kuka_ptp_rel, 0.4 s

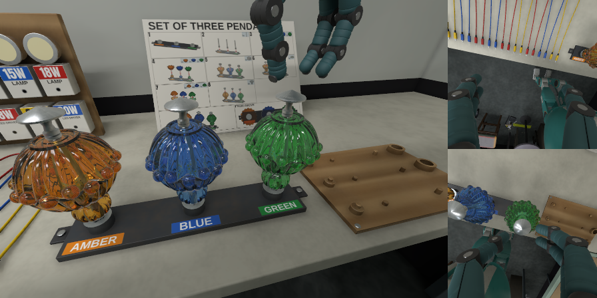R joints 115 71 -93 122 107 -77 148, 381 -174 212, -1 0 -100, 23 -97 0, 43, tips 0 -30 146, 12 29 147, -12 30 147. L joints 11 125 10 117 -55 82 -55, 335 372 292, 0 0 -100, 7 -100 0, 126, tips 0 75 145, 12 -74 147, -12 -74 147. Torso joints 470. Base. Head -18 32. Camera 193 -27 241, 80 -26 -53, -31 -95 0

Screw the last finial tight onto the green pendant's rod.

R: PTP_REL {A1 6.07, A2 10.97, A3 1.92, A4 6.61, A5 7.09, A6 -5.64, A7 -2.64}
R: GRIP(42.5)
L: PTP_REL {A1 -1.06, A2 0.43, A3 0.31, A4 -0.21, A5 0.19, A6 -0.54, A7 -0.31}
SET_torso({t1 0.9})
